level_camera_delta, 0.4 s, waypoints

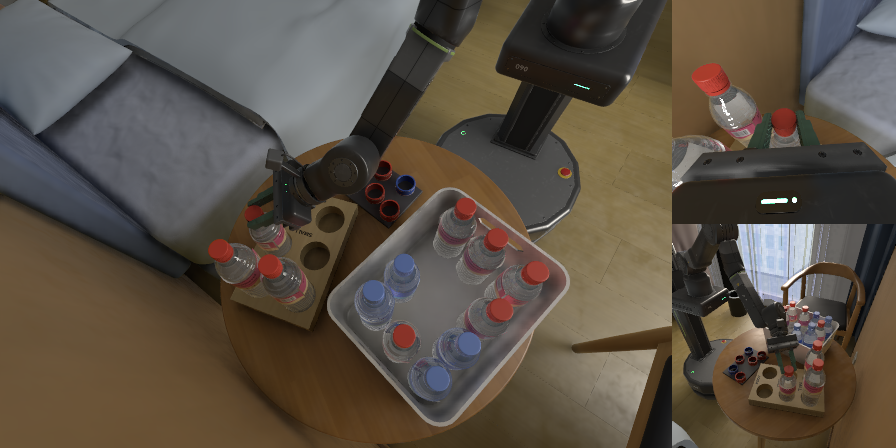R -225 568 288, -86 51 -8, -9 0 100, 34. Camera 1450, -11 90 41, 99 12 0

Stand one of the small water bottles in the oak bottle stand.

R500501499499500501523
